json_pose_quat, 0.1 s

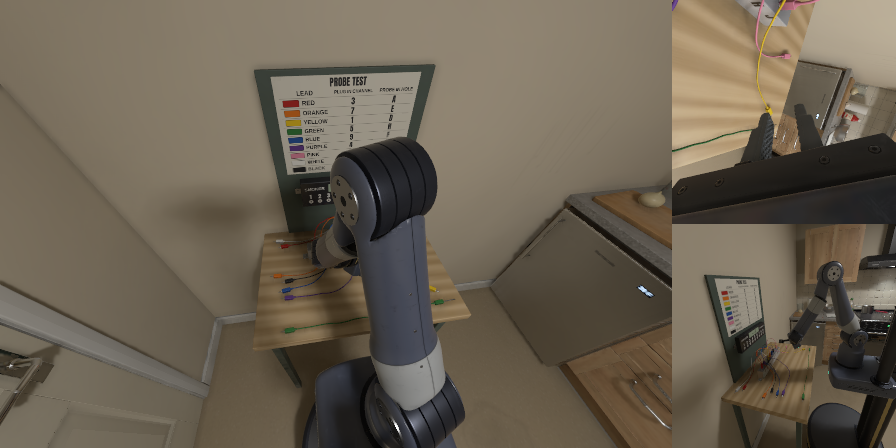R 428 -52 1032, 27 -78 -57, 54 -37 76, 28. Base. Head -8 45. Camera 21 143 1609, 70 -10 -71, -14 -99 0
{"arm": {"position": [0.428, -0.052, 1.032], "rotation": [0.463, 0.827, 0.318, -0.017], "gripper": 0.028}, "base": [0.000, 0.000, 0.000], "head": [-0.138, 0.786]}

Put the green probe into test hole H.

{"arm": {"position": [0.413, -0.080, 1.024], "rotation": [0.427, 0.886, 0.179, -0.009]}, "head": [-0.137, 0.787]}
